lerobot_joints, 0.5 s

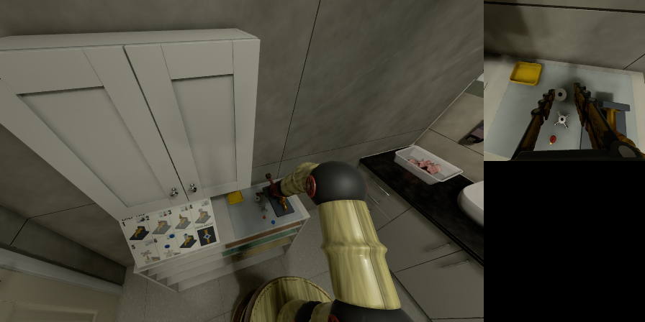R joints 3 1 62 87 89 17 65, 632 56 118, 48 27 -83, 47 -88 -2, 43. Torso joints 268. Camera 57 191 962, 71 -1 -70, -2 -100 0
{"j1.pos": 2.5, "j2.pos": 1.2, "j3.pos": 61.5, "j4.pos": 87.3, "j5.pos": 89.0, "j6.pos": 17.1, "j7.pos": 65.5, "grip.pos": 33, "t1.pos": 267.6}

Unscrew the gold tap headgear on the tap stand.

{"j1.pos": 5.6, "j2.pos": 18.5, "j3.pos": 21.5, "j4.pos": 105.9, "j5.pos": 30.1, "j6.pos": 21.8, "j7.pos": 125.3, "grip.pos": 32, "t1.pos": 269.6}
